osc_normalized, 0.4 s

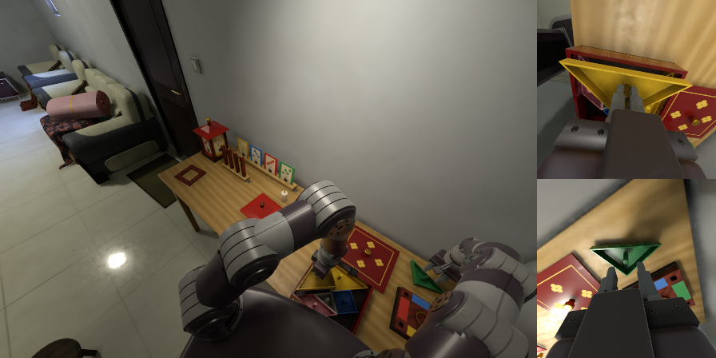R 509 -481 85, 0 0 -100, -60 -80 0, 37. L 329 -56 118, 0 0 -100, 95 -32 0, 11. Base. Camera 18 28 894, 65 27 -71, 38 -92 0

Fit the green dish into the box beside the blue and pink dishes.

[0.032, -0.022, -0.145, 0.001, 0.002, 0.014, 0.21, -0.003, 0.005, -0.140, 0.009, -0.010, 0.014, 1.00, 0.000, 0.000, 0.000]
